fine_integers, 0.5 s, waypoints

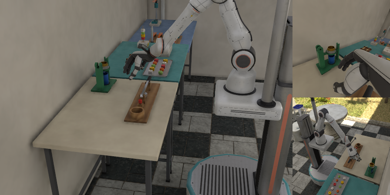R 699 -83 120, 47 21 -85, 53 -85 9, 57, tips 21 26 177, 34 103 178, 9 106 178, -14 58 94, -30 56 85. Camera 217 1663 875, 19 -87 -45, -98 -20 -1
69872,-8327,12031,-28389,-8500,-8225,5722,2115,2630,17689,3369,10348,17833,861,10615,17817,-1387,5761,9356,-3019,5558,8474

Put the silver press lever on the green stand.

66469,-5905,12707,-27035,-13180,-5671,3321,2114,3907,17690,3372,9225,17841,860,9267,17825,-1391,5766,9328,-2986,5560,8474
